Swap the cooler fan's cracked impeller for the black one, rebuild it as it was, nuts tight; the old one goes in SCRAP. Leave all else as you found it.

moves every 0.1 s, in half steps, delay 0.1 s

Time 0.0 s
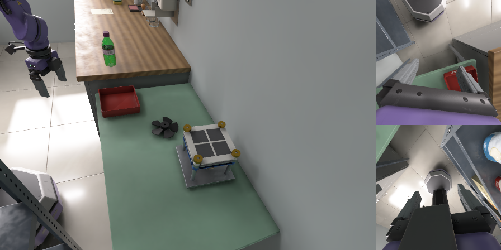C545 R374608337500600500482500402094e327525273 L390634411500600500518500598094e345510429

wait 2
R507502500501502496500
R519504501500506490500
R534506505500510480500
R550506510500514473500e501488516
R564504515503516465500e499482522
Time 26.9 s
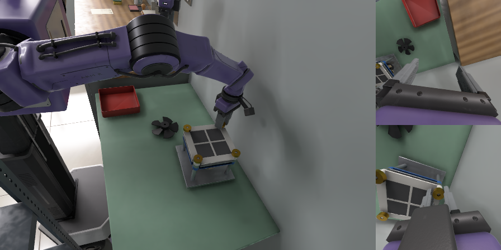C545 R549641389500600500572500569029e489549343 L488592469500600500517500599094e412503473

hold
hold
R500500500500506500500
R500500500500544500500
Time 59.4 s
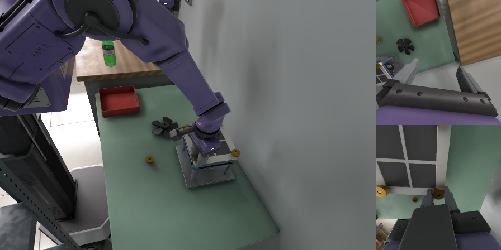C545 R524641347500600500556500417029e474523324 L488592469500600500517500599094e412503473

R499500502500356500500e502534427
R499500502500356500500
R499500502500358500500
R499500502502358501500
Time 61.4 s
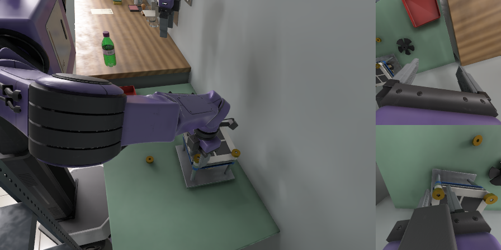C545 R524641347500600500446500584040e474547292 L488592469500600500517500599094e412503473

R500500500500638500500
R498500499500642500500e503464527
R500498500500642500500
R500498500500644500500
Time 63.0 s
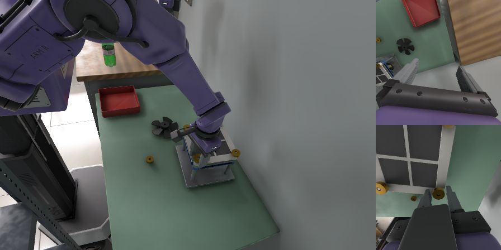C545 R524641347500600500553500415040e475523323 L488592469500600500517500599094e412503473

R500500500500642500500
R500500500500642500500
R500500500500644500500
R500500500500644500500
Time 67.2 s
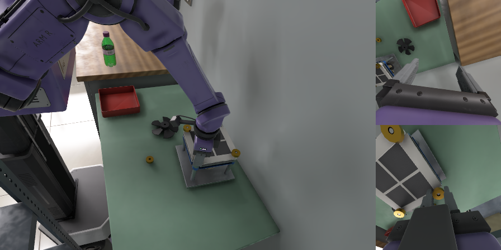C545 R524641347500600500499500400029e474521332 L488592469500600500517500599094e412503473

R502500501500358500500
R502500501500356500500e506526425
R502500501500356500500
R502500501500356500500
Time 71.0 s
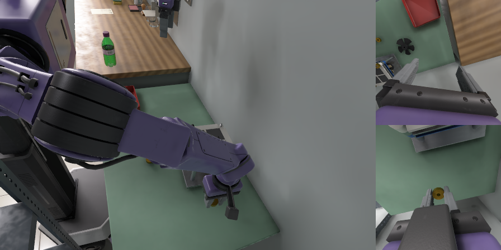C545 R537654318499600500597501524029e477548295 L488592469500600500517500599094e412503473

R505592486501624498500
R503576492500588497500
R501558496500552497500
R500534500
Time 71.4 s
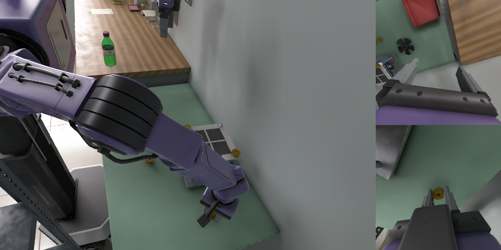C545 R539671314499600500585501447029e483555303 L489592469500600500517500599094e412503473

R499516502500508500511
hold
R500502500500500500500
hold
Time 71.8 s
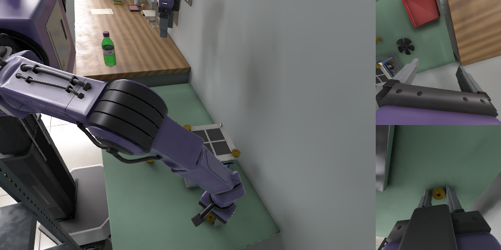C545 R539676314500600500579500439040e485557305 L488592469500600500517500599094e412503473

hold
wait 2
Le499510532
Le498520560
Le497534585
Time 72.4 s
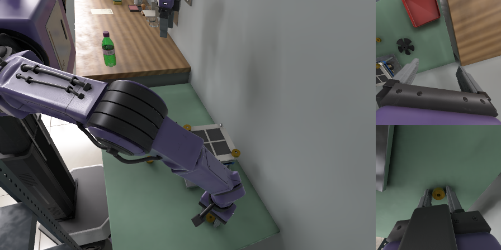C545 R539676314500600500579500439040e485558305 L488592469500600500517500599094e412503473

Le500542592
Le502550591
R500492500500510500500 L502502494500508500460e509550579
R500472500500538500500 L509510472500530500460e522544551
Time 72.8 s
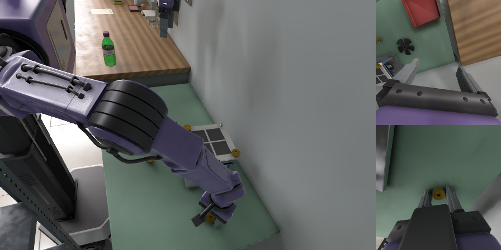C545 R539676314500600500579500439040e485558305 L488592469500600500517500599094e411509487

R502448501500570500500 L518520441500560500460e541536522
R502426504500600500500 L526530410500592500479e563534499
R504416508500616500500 L533538388500614500500e578538485
R507410515500624500500 L536542373500628500500e588546475
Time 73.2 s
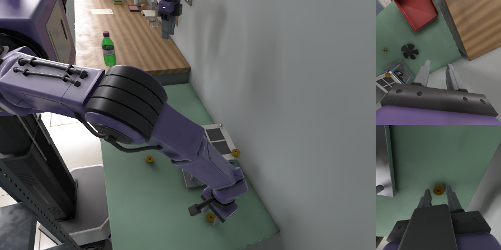C545 R539669314500600500557500418040e484551306 L491595462500600500543500590040e417516493

R511410523500628500500 L539546370498636499500
R515414531502628501500 L538548367498638499500
R519418539502628501500e492444561 L538550367498640499500
R523424547502628501500e495454568 L538550367498640499500
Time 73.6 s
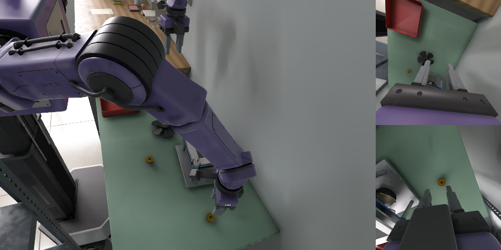C545 R541655318500600500489500401040e482539314 L497602442500600500592500538040e432524488

R525428553500628500500e496462576 L540552365498640499500
R528436560500628500500e497472582 L538554367500640500500
R530442567500628500500e497480585 L538554367500638500500
R534448572500628500500 L537556368498636499500
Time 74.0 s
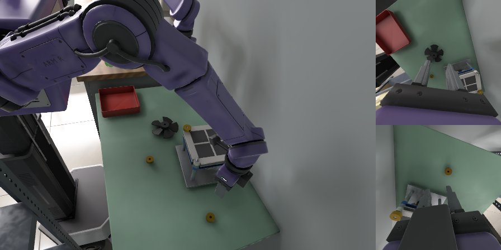C545 R544643326500600500426500433040e481532326 L504610420500600500592500461040e447536478

R536454576500620500500 L537558368498622499500
R539462586500596500500 L536562370498582499500e540584385
R541468592500568500500 L534562376498544499500e529584380
R541478592 L531562387e515578382
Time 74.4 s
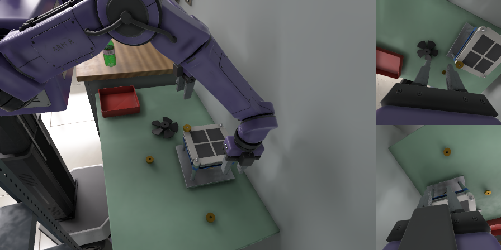C545 R550635338500600499400500494040e481531340 L511619399499600500547501412040e456550461

R538488583501516498500 L526560405e503566391
R532498568 L519556430e496554415
R522506551 L512546454
R513506529 L506528475
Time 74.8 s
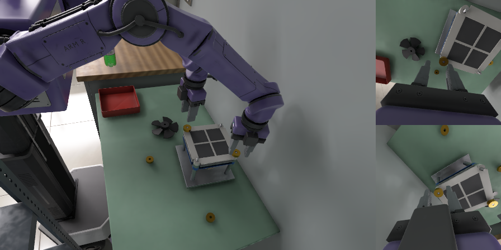C545 R556632352500600500401500510040e483536348 L515629383499600500540500409040e458562443

R505504514500500500500
hold
hold
R500498500 L500500500
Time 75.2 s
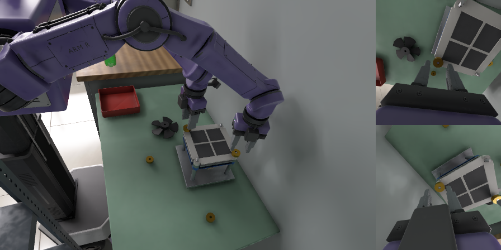C545 R558633356500600500401500510040e484539350 L516633380500600500541500409040e458565439

R500500500
R499512502 L500514500
R494532501 L499532502
R494546501 L497546500
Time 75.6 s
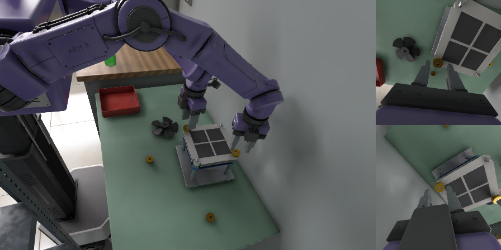C545 R558634356500600500401500511040e484539350 L516634380500600500541500409040e458565439

R496550499502500501500 L499550502
R497538500 L498538499501500498500
R500522500 L500522500
hold
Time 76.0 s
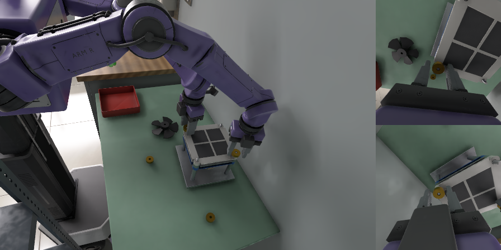C545 R557641356500600500401500511040e485542350 L516641380500600500541500409040e458568438

R500502500500500500460 L497502500500500500460
hold
hold
R500500500
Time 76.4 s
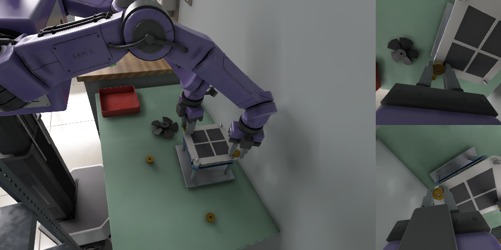C545 R557642356500600500401500511027e486543350 L516642380501600500541500409028e458569438

R500500500500498500500 L500500500500498500500
R500500500500468500500 L500500500500468500500
R500500500500426500500 L500500500500426500500
R500500500500388500500 L500500500500388500500e499494494
R500500500500370500500 L500500500500370500500
